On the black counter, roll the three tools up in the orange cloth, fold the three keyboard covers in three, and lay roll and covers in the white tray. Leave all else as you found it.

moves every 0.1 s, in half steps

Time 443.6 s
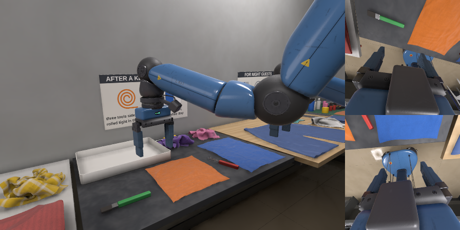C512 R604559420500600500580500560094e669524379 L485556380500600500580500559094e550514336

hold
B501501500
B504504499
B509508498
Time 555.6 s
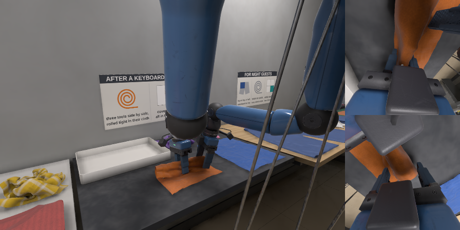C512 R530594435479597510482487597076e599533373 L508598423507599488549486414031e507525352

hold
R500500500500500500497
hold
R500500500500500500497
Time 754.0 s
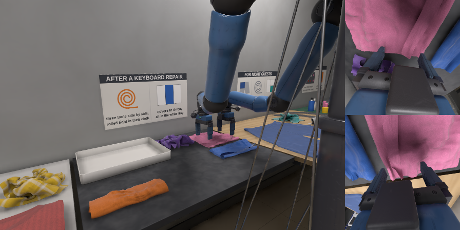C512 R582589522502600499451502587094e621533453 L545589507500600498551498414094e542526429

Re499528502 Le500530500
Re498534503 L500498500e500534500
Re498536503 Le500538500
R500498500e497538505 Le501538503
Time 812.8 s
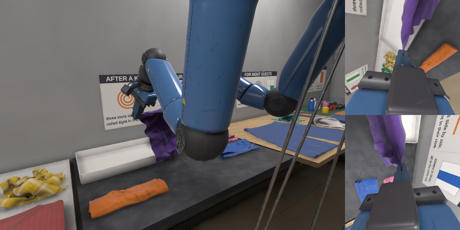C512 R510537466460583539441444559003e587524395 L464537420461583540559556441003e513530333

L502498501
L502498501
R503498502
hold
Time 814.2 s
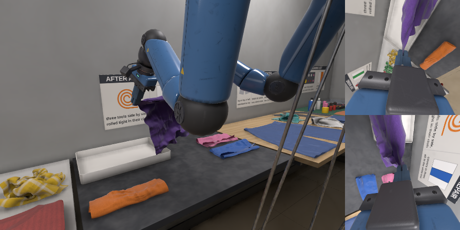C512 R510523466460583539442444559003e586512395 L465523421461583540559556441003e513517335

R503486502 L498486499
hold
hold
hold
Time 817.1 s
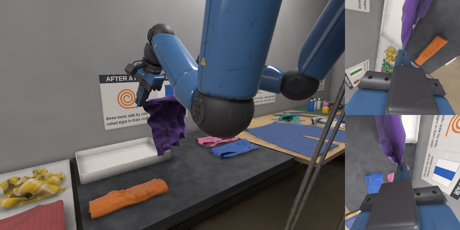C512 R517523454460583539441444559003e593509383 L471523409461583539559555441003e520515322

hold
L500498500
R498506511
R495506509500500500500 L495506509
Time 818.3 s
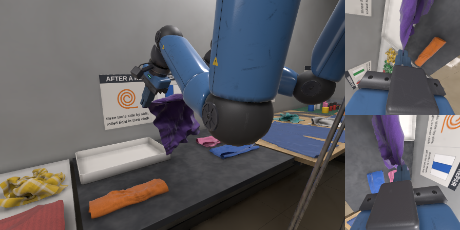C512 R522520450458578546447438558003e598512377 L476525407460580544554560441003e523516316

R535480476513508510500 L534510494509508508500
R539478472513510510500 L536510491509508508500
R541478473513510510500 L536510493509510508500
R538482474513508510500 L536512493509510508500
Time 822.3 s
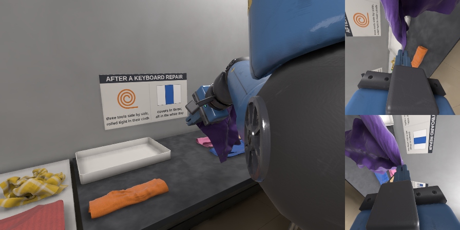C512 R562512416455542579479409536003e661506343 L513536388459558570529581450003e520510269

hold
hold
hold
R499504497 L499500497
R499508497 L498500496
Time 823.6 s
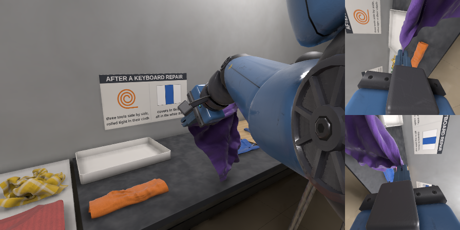C512 R560527410456547576477412541003e664505349 L508535381459557571529582450003e522506260

R497546482493500496500 L490500478
R497546482493500496500 L491504479
R498546483493500496500 L494508478
R500544484491500495500 L495510476
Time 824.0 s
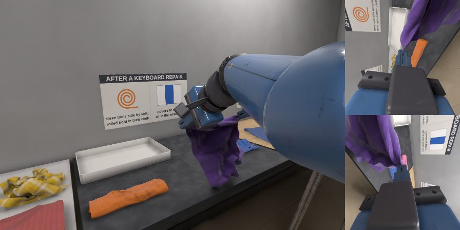C512 R559538406457552574474414545003e664506352 L507536376459557571529582450003e523503255

R501536487491500495500 L496512479
R502530489493500496500 L497510485
R502520492 L500506488
R503512495498500499500 L500504493
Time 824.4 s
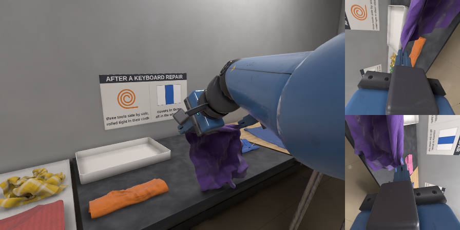C512 R560545403459556572472417549003e663506354 L506538372459557571529582450003e523500251

R501506498
hold
hold
hold
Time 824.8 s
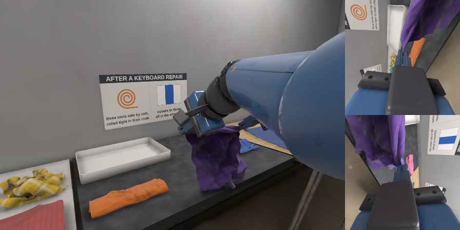C512 R560546403459557571472418550003e663506354 L506538372459557571528582450003e523500251

hold
B505500500
B515500500
B526500500
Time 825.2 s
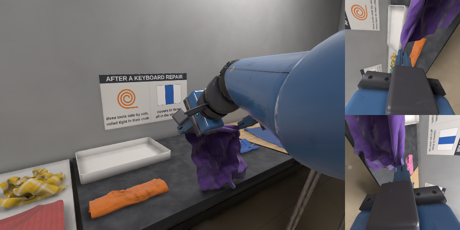C512 R559545404459556572472417549003e662506356 L505538373459557571528582451003e522500253

L493504508500500500500 B532499500
R494504510 B533499500
B531500501
B524500501
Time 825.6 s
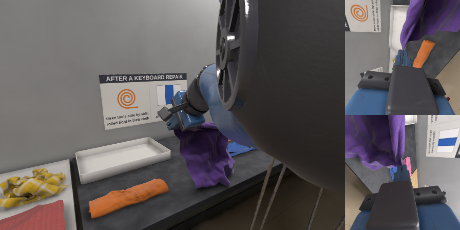C512 R551546419459557571472418550003e655506369 L497539388459557571528582450003e515500265

B513500500
hold
L506494490
hold
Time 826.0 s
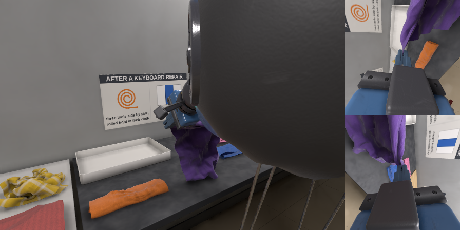C512 R549546421459557571472418550003e653506371 L495539390459557571528582450003e513500268

hold
hold
hold
hold
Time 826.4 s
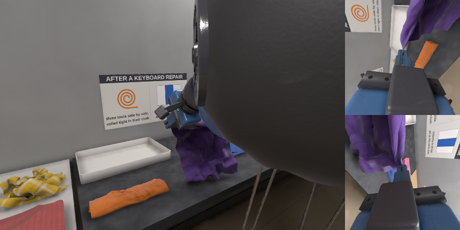C512 R549546421459557571472418550003e653506371 L496538389459557571528582450003e513500268

hold
hold
hold
hold
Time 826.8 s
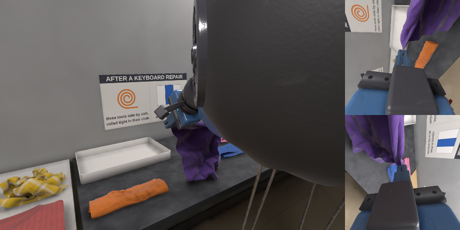C512 R550545420459557571472418549003e653506371 L496538389459557571528582451003e513500268

hold
hold
hold
hold
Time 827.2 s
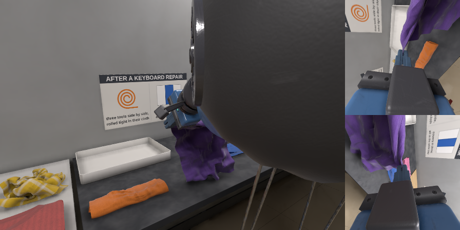C512 R549545421459557571472418550003e653506371 L496538390459557571528582450003e513500268

hold
hold
hold
hold
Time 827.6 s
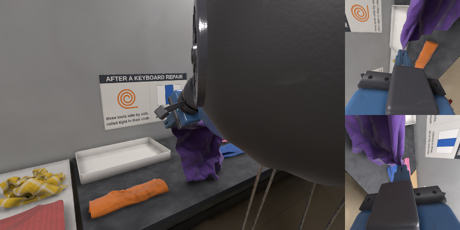C512 R549545420459557571472418549003e653506371 L496538389459557571528582451003e513500268

hold
hold
hold
hold
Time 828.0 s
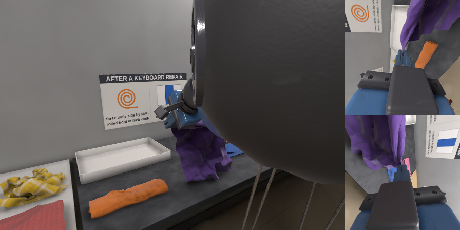C512 R549545420459557571472418549003e653506371 L496538389459557571528582451003e513500268

hold
hold
hold
hold
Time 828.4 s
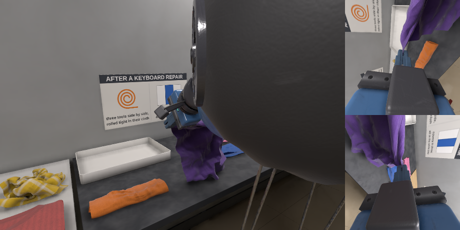C512 R549545420459557571472418549003e653506371 L496538389459557571528582451003e513500268

hold
hold
hold
R497502505498500499500 L497502505498500499500
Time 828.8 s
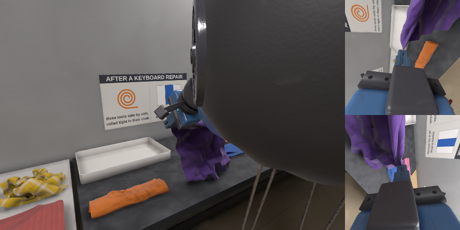C512 R549545420459557571472418549003e653506371 L496538389459557571528582451003e513500268

R494504510497500498500 L494504510
R489508519495500497500 L489508519495500497500
R483512529493500496500 L487512527493500496500
R479516536490500494500 L483516534491498495500
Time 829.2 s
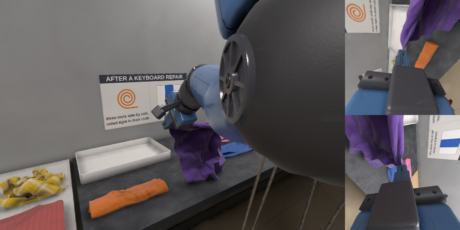C512 R547547425460560569470420553003e648508367 L494540393460560569530580448003e518503273

R479518541490500494500 L481518537490500494500
R476518541490500494500 L478520538488500493500
R476520541489500491500 L479524536488500493500
R476522541491500492500 L482526536490500494500
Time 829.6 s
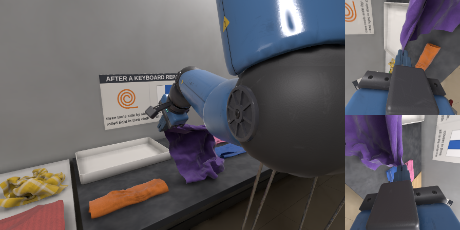C512 R542551433463567564467426558003e636512364 L490544401463567564534574442003e523510285

R477522540490500494500 L483526534489500496500
R478522538490500494500 L484526532489500496500
R478524538490500494500 L484528532488500493500
R479528536488500493500 L484530532488500493500
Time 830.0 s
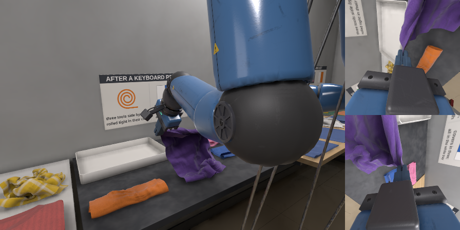C512 R537557443467574558463433564003e624515367 L485551409467575557537566435003e523514298

R478530534488500493500 L485532530488500493500
R479532532488500493500 L487536527488500493500
R479532532486500492500 L488540525488500493500
R481534533486500492500 L488540525488500493500
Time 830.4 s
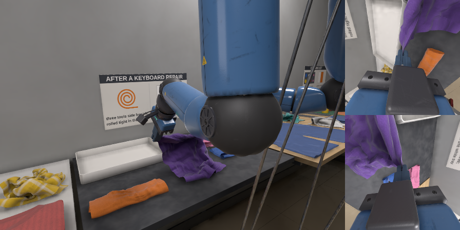C512 R532564450471582550459442571003e613517373 L482560416471581550540558429003e521516309

R482534531488500493500 L486540524486500492500
R480534530488500493500 L489540523486500492500
R480536530486500492500 L490540522486500492500
R483538529486500492500 L491540520486500492500
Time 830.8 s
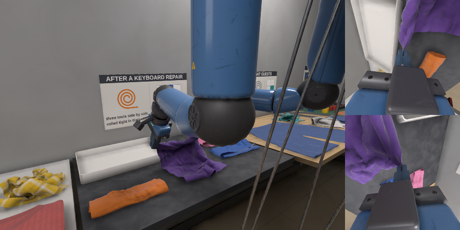C512 R527573457476588542456452576003e602516382 L480569421476588541544548424003e517517320

R483540525486500492500 L491540520486500492500
R484540523486500492500 L491542516486500492500
R484542523486500492500 L492542514486500492500
R484542523486500492500 L494542515486500492500
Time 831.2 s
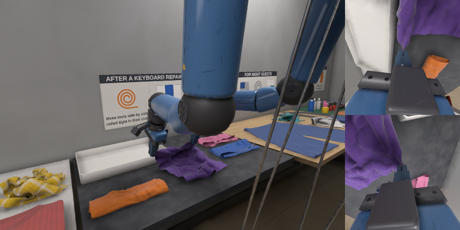C512 R524582463482593532453463580003e593514391 L478578425482593532546537419003e514516331

R485542521488500493500 L495542513488500493500
R490538517488500493500 L494538510488500493500
R492532514490500494500 L496534507490500494500
R493522508493500496500 L498524503493500496500
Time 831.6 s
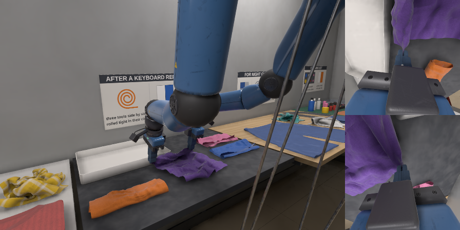C512 R521591467487596523451474583003e583509401 L476587428487596523548527416003e510514340

R495514504497500498500 L500514500497500498500
R499506502 L500504500
hold
hold
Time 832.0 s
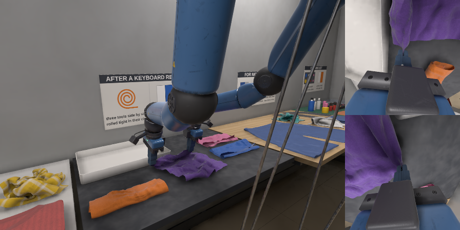C512 R520593468488597521451475584003e581507403 L476589428488597521548525416003e510514342

L501500498498500499500
hold
hold
hold
